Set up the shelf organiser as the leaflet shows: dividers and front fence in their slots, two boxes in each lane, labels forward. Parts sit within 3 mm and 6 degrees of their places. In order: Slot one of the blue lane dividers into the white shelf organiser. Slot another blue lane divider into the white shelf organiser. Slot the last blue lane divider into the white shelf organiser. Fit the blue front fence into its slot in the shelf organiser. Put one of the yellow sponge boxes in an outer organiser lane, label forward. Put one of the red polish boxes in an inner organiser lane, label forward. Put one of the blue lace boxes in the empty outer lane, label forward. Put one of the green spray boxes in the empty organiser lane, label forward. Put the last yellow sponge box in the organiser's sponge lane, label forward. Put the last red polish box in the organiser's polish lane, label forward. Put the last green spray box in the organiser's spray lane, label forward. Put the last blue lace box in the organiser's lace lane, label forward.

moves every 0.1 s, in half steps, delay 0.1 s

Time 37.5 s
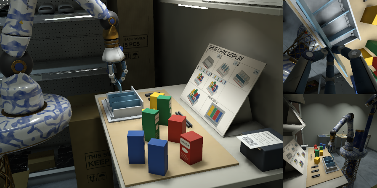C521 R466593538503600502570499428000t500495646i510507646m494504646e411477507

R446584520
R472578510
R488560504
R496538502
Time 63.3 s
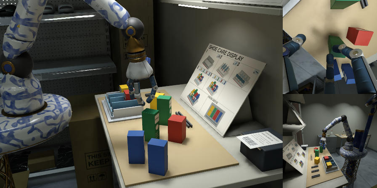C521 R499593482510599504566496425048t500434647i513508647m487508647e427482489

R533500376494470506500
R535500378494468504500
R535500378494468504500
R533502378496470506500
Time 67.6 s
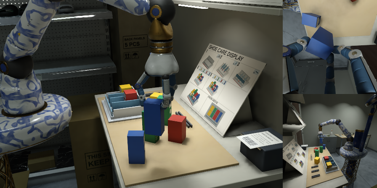C521 R510573441500600500596500471037t500444647i510507646m491507646e436490472

R475496622500478502500e462464542
R475498624500478502500
R475498622500478502500
R475500624502478502500
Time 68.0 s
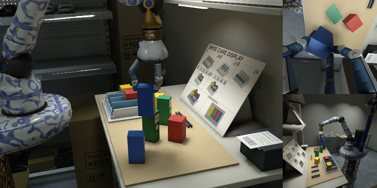C521 R506572463500600499599499484037t500444647i510507646m490506646e430485479

R475500622502480500500
R473500622500480500500
R473500622500478500500
R475502622502478502500
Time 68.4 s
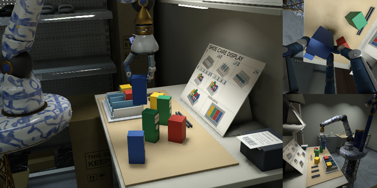C521 R500572489501600499600499500037t500444647i510507646m490506646e424480488

R475512622502478502500
R475528622500478500500
R477552616500480500500
R479566602500482500500
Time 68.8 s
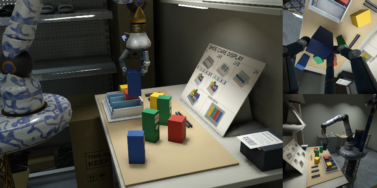C521 R494575515500600498599500516037t500444647i510507646m490506646e423480495

R485560576502486500500
R490540548502492500500
R494518522502496500500
hold
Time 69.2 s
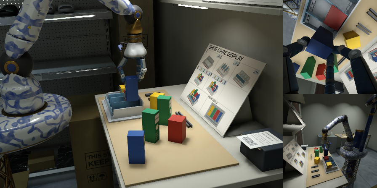C521 R491587532500600498597500526037t500444647i510507646m490506646e429483500

Ri500496499m500497499
R500500498
hold
R502500502498498500500
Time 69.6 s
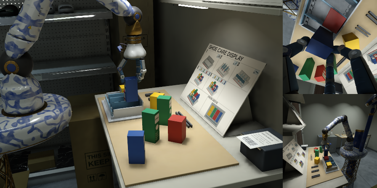C521 R491588533501600499596500527037t500444647i510506646m490506646e429483500

R504500504494498500500
R504504502
R502508500
R502514500
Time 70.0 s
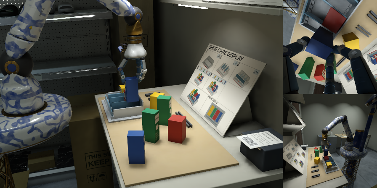C521 R491589534500600496596501528037t500444647i510506646m490506646e431484502

R500524500
R500534500e518512498
R502540500
R502542500
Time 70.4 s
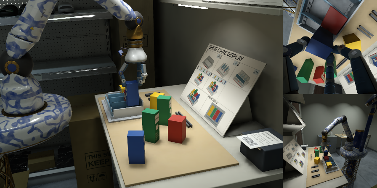C521 R491594534500600496596501528037t500444647i510506646m490506646e434487502

R500540502
R500532500
R502522498
R502514500
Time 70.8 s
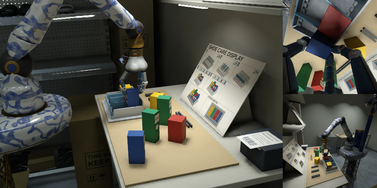C521 R492602534500600496596501528037t500444647i510506646m490506646e437489503

R500506500
R498502500
hold
hold
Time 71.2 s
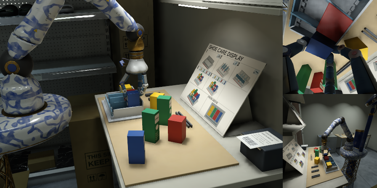C521 R492604534500600496596501528037t500444647i510506646m490506646e438490503

Rt500496500i501501500m499501500
hold
Rt500496500
Rt500496500i502500500m498501500
Ri502500500
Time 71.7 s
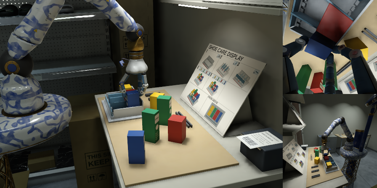C521 R492604534500600496596501528041t500440647i511507646m489507646e438490503

Rt500499500i502501500m498501500
Ri501501501
Rt500501500m499500501
Rt500501500
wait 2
R504494502
R508488502
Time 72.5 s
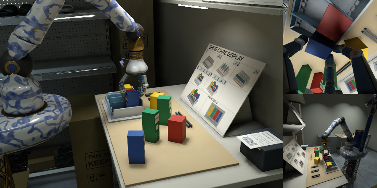C521 R492604534500600496596501528045t500439647i513508647m487508647e438490503

R506478502
R502466498500498500500
R502458488500494500500
R506458470500488500500
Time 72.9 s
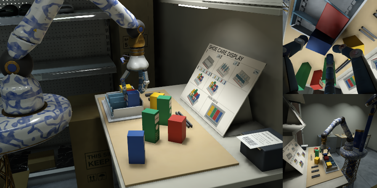C521 R493598534501600496596501529045t500439647i513508647m487508647e435487502

R516474442500478502500
R521492418502466502500
R527500398502456502500
R529500386502452502500
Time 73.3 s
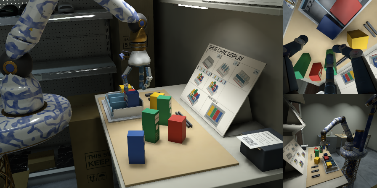C521 R496594523500600497590501543045t500439647i513508647m487508647e434486496

R531500384502452502500
R531500384502452502500
R527500390502454500500e508514438
R523500402502458500500e508516442
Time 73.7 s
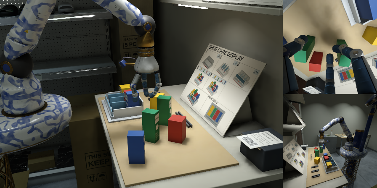C521 R502594499500600499570501572045t500439647i513508647m487508647e435487484

R518502430500468500500
R512504458500480500500
R506504482
R502500492
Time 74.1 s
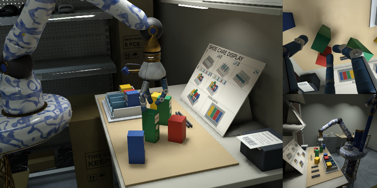C521 R506594483499600501551499586045t500439647i513508647m487508647e437490475

hold
hold
R500510502498498500500
R500522502
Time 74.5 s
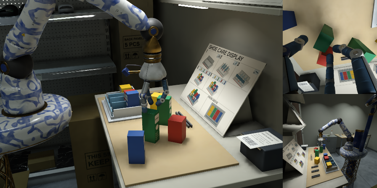C521 R506594482500600501550499587045t500439647i513508647m487508647e437490474

R500532502
R500534498
R496524494
R496510494
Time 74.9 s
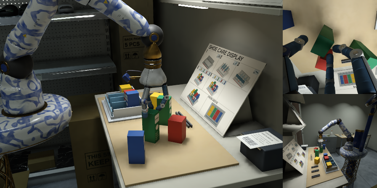C521 R506600482499600500549500587045t500439647i513508647m487508647e440493474

hold
hold
hold
R500500500t500510500i499499500m501499500
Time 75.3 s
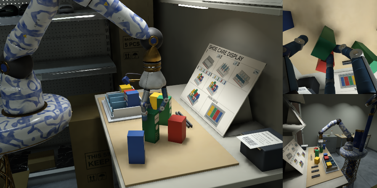C521 R506602482500600500549500587045t500439647i513508647m487508647e440493474

R500502500t500515500
Rt500515500
Rt500512500
Rt500512500
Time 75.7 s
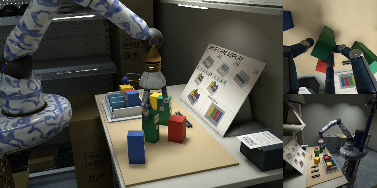C521 R506602482500600500549500587033t500455647i512507647m488507647e440493474

Rt500512500
Rt500501499i496497498m504498498
Rt500501499i494495497m506495497
R498498502500502500500
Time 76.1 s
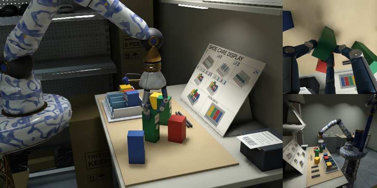C521 R506602482500600500549500587029t500458647i511507646m490507646e440493474

R494482512500514500500t500505499i495496498m505496498
R488460528500528500500t500506499i497497499m503497499
R478432556500552500500
R471412578500572500500
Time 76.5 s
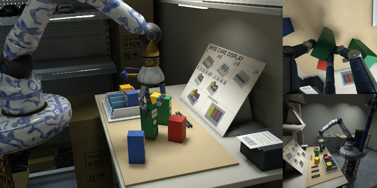C521 R504596486500600500562500579026t500458647i508506646m492506646e438490476

R467400590500584500500i498496499m501496499
R465402594500590500500
R465418596500592500500
R465438598502592500500
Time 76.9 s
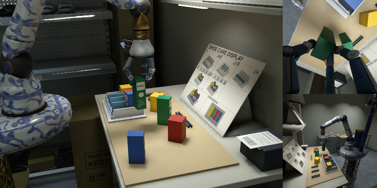C521 R496575507501600499598500520026t500458647i508506646m491505646e423480491

R465466596502590500500
R465488596502590502500i500496499
R465498596500592502500
R465500594500592500500
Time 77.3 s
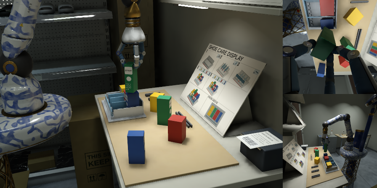C521 R490570525500600500593500463026t500458647i508506646m491505646e419479496

R465500594500592498500
R465500592502590500500
R469508582502580500500e506506524
R474520568502566500500
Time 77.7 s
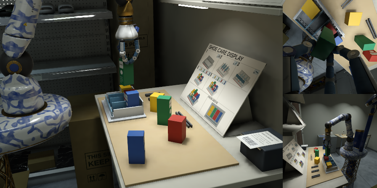C521 R482571545500600499550499414026t500457647i509506646m491505646e418479504

R484542542502542500500
R492560520500520500500
R498556504
R500538500
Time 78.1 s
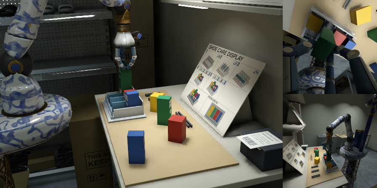C521 R479582553500600499526499403026t500457647i509506646m491505646e423482509

R500518498
hold
hold
hold
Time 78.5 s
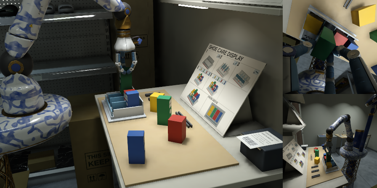C521 R479584552500600499526499403026t500457647i509506646m491505646e424482509

R502500500502500496500
R504502498504498494500
R502502498504498494500
R500506498
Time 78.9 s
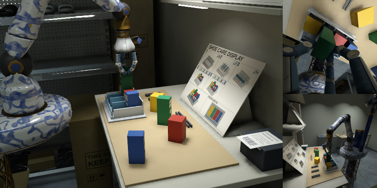C521 R480585552502600501527500404026t500457647i509506646m491505646e423482509

R500514500
R502524500
R502534500
R500540500
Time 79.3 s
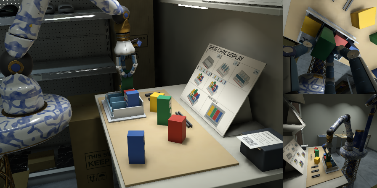C521 R480589552503600501527500404026t500457647i509506646m491505646e424482509

R500540500
R500538500
R502530500
R502524498
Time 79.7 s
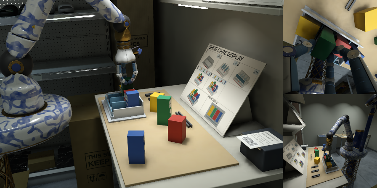C521 R480597552503600501527500404026t500457647i509506646m491505646e427485511

R502514498
R500506500
hold
hold
hold
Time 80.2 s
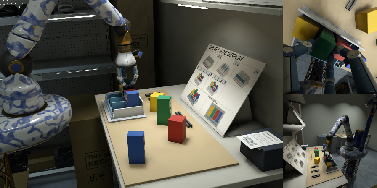C521 R480600552503600501527500404026t500457647i509505646m492505646e429486512

Rt500496500i501501500m499501500
hold
Rt500496500
R500502500t500496500i502501500m498500500
Rt500496500m498500500
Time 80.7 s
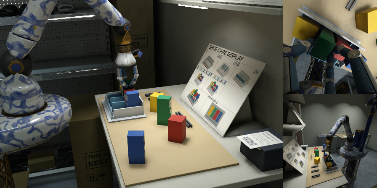C521 R480600552503600501527500404030t500453647i510506646m491506646e429486512

Rt500496500
Rt500496500i501501500m499501500
Rt500496500i501500500m499501500
Rt500496500i502500500m498501500
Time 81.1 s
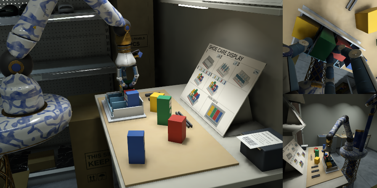C521 R480600552503600501527500404036t500448647i511507646m489506646e429486512

Rt500496499
Rt500496500m498501501
Rt500496500
R500498498t500496499
